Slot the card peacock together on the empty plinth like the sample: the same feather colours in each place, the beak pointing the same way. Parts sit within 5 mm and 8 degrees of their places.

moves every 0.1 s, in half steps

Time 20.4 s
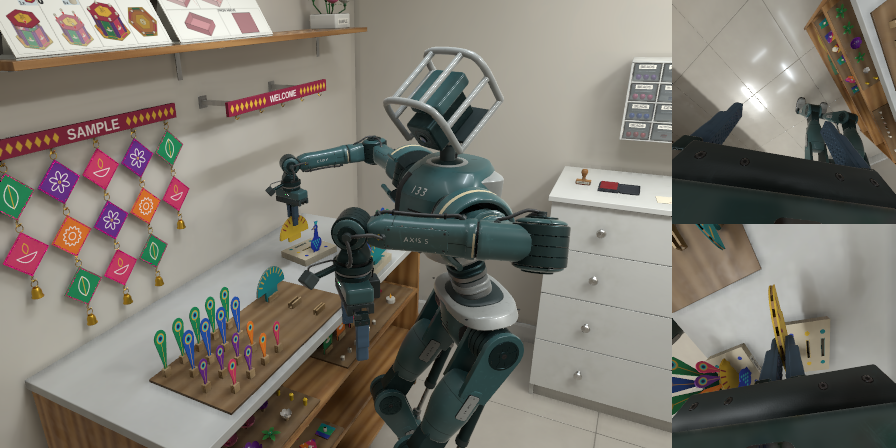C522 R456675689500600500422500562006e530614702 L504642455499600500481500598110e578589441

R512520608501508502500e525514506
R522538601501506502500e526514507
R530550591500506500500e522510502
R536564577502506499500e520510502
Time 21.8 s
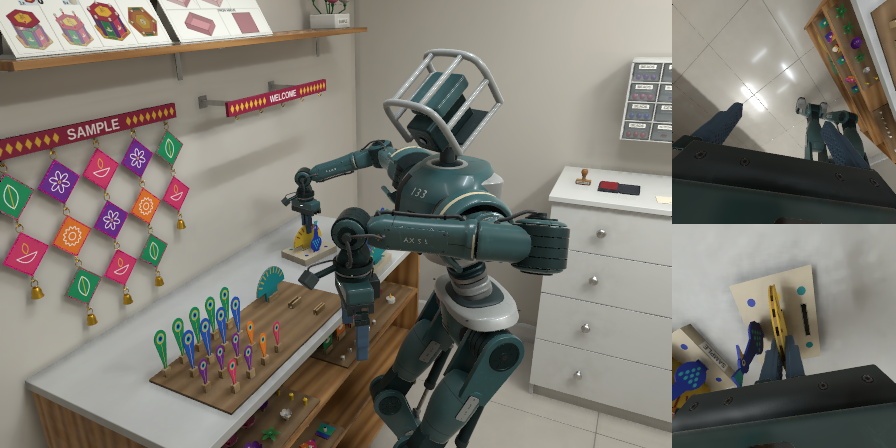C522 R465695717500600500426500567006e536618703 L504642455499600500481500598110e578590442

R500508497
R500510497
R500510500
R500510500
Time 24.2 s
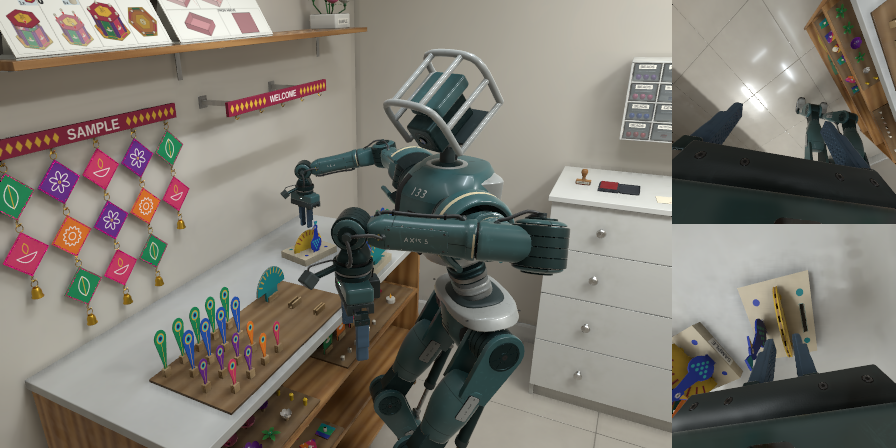C522 R465686716499600500426499567024e539618704 L504642455499600500481500598110e578590442

R472424436502492499500
R464452411499490498500
R462476398499490498500
R461494390499492498500
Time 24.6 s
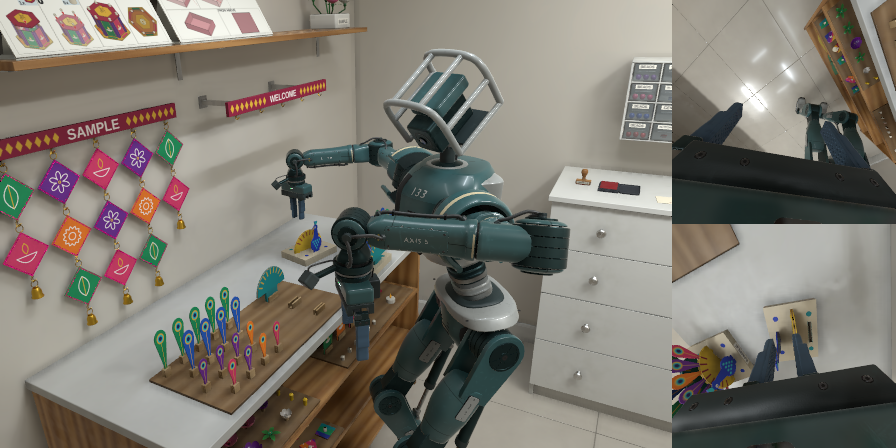C522 R459675702499600500422499563024e534616703 L504642455499600500481500598110e578590442

R461504390500492500500
R462512392500492500500
R462516392500492500500e436482474
R462520392499492498500e432480470
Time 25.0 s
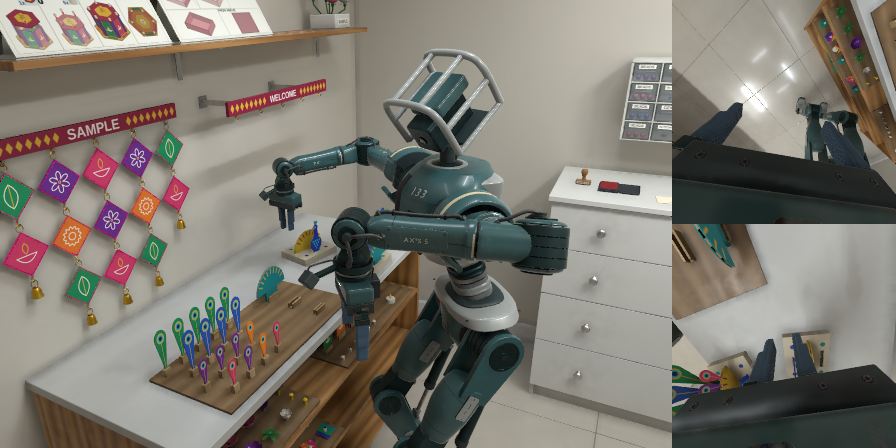C522 R450676676500600501418499557024e521614699 L504642455499600500481500598110e578589442

R462520392498490501500e428482465
R465520392498492501500
R467516391500492500500
R468516390499492498500
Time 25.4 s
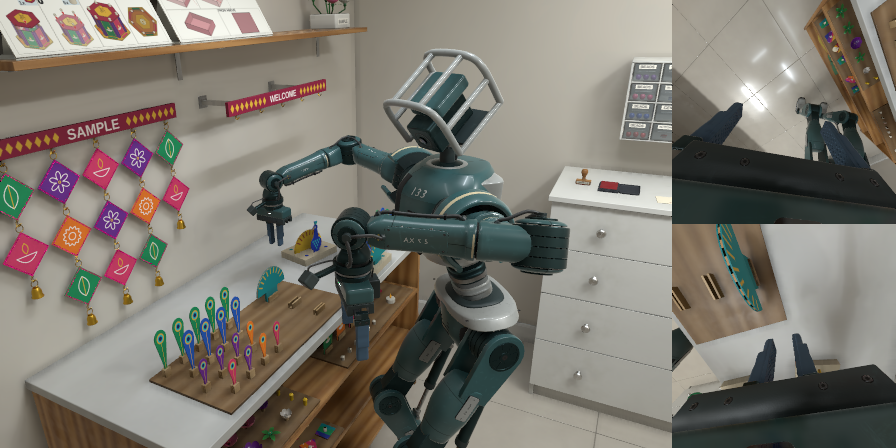C522 R442680653500600501415499552024e506611691 L504642455499600500481500598110e578589442

R472516392499492498500
R482512401498492501500
R492506414498494501500
R502512442500496500500
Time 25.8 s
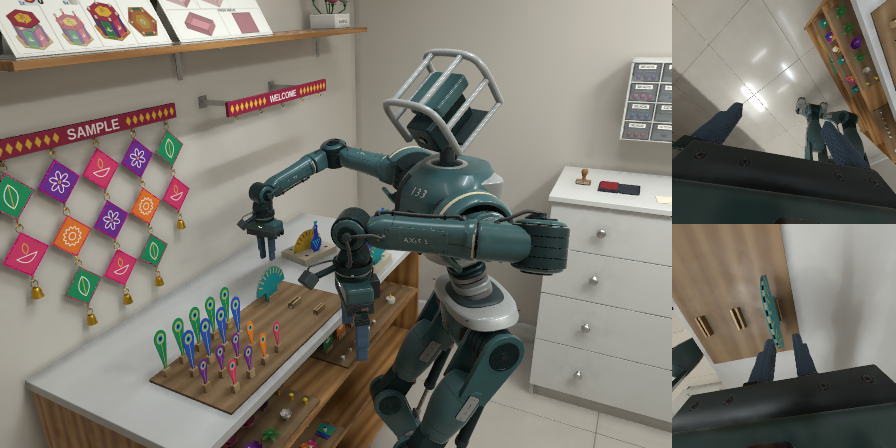C522 R438682632500600500412500547024e494611680 L504642455499600500481500598110e578589442

R505520468500498500500
R504518489
hold
hold
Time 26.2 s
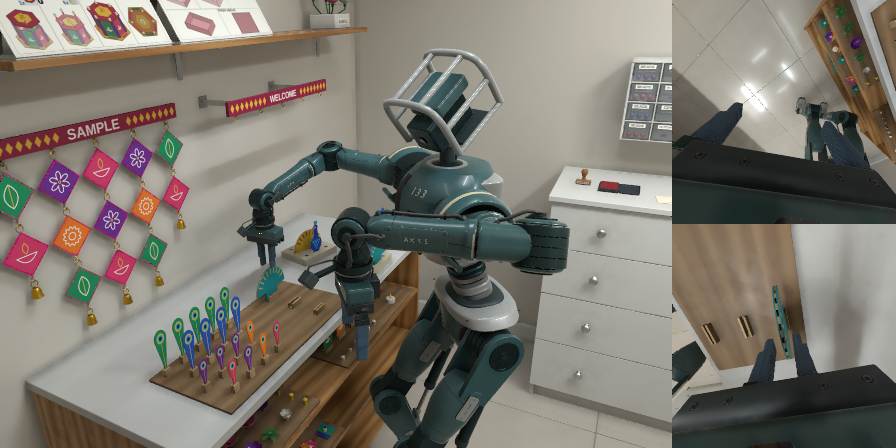C522 R439685628500600500412500547024e492612678 L504642455499600500481500598110e578589442

hold
hold
R504518502501502502500
R505538503500504503500
R505548503e499508498
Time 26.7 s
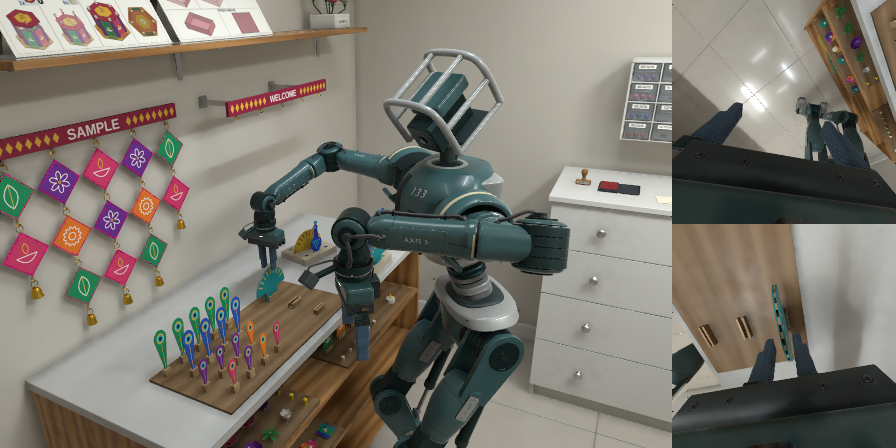C522 R439689628499600500412499548024e492613678 L504642455499600500481500598110e578589442

R501542502e493510495
R499528498e497506493
R500520500e495510497
R498510501e499506498
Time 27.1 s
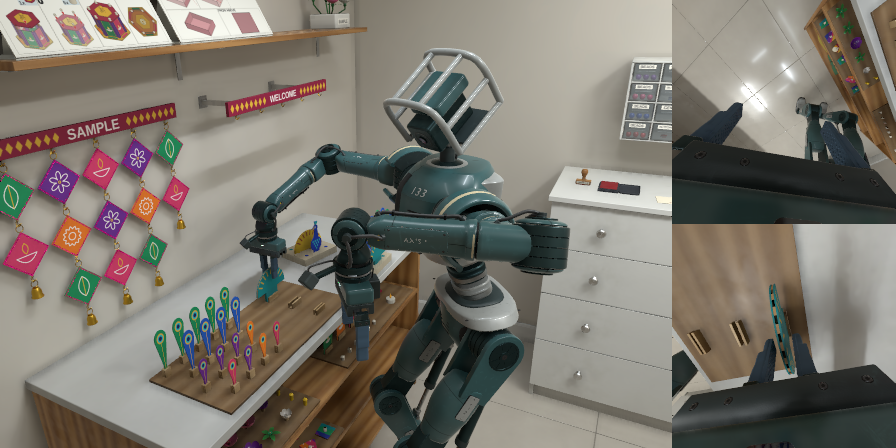C522 R440696628499600500412499548024e491615677 L504642455500600500481500598110e578589442

R498504501
R500502500
hold
hold
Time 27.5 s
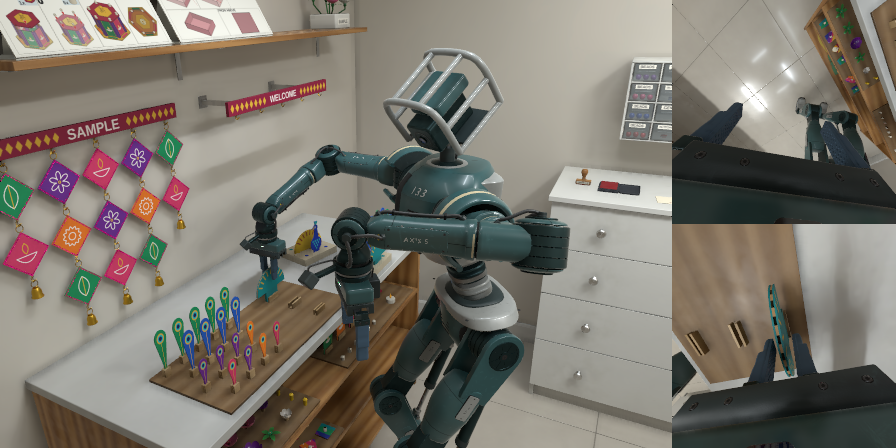C522 R439697628499600500412499548024e491615677 L504642455499600500481500598110e578589442

R500500500500500500476
hold
hold
hold
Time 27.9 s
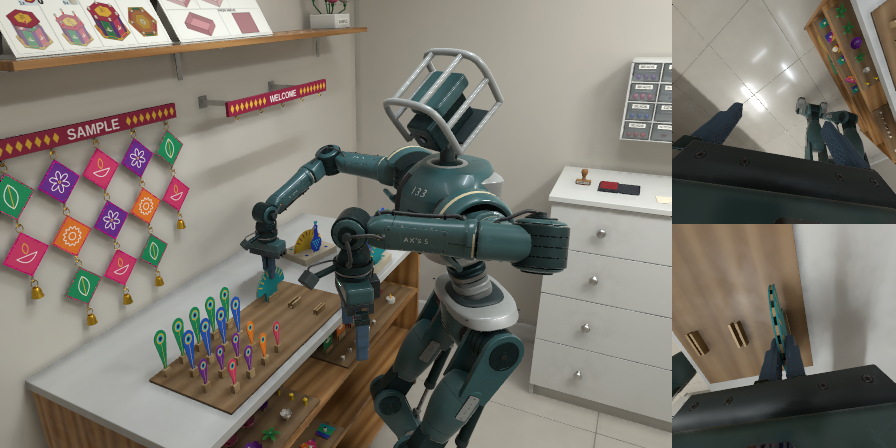C522 R439697629499600500412499548007e491615677 L504642455499600500481500598110e578589442

hold
hold
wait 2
R500476500
R501452502
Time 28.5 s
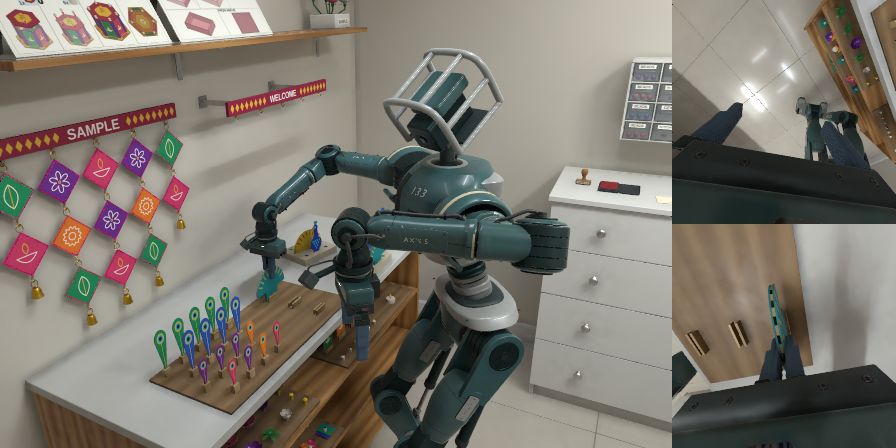C522 R440695628499600500412499548006e492615678 L504642455499600500481500598110e578589442

R501440514
R502446532502502499500
R502464563500504500500
R503486593500506500500
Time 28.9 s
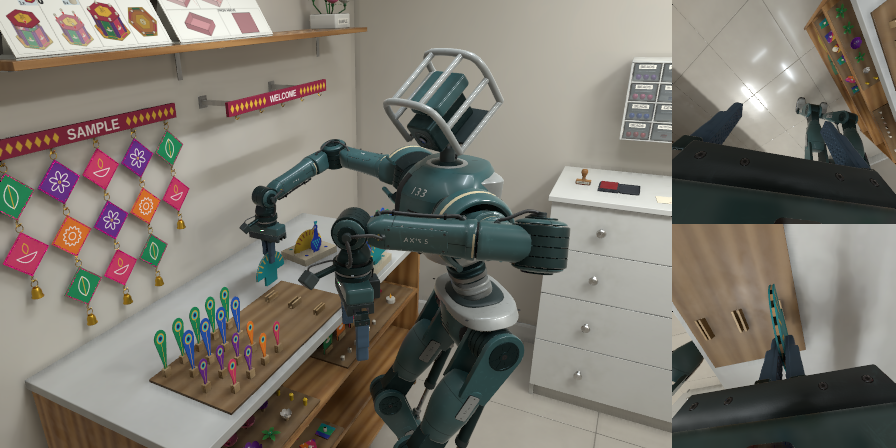C522 R440684635499600500413499549006e496611683 L504642455499600500481500598110e578589442

R505498612500508500500
R504498614500508500500
R504498614500508500500
R506498616502508499500
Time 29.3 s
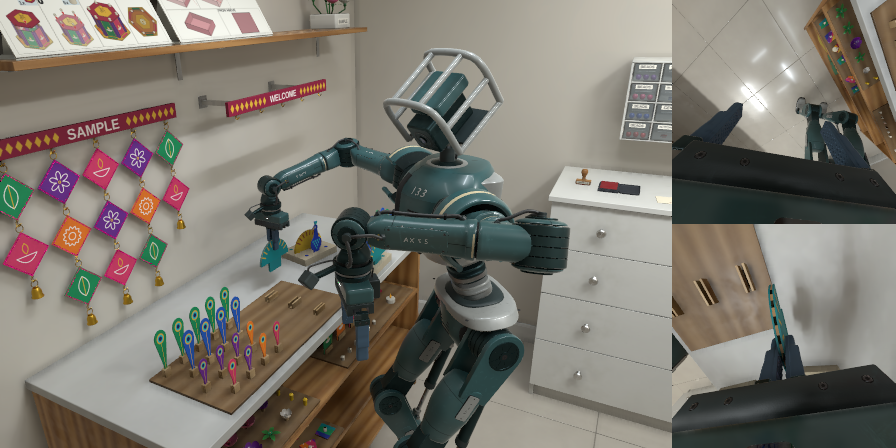C522 R441684656499600500416499554006e508613692 L504642455499600500481500598110e578589442

R504498614502510499500
R506498616500510500500
R507500615501510502500
R510500615501510502500
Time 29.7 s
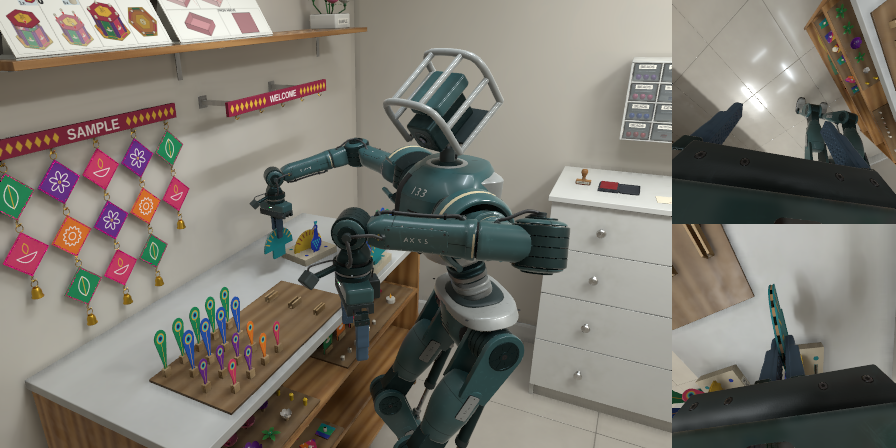C522 R442684680499600500419499559006e516614697 L504642455499600500481500598110e578589442

R514502614500510500500
R523504612500510500500
R533508609500508500500
R543512604500506500500
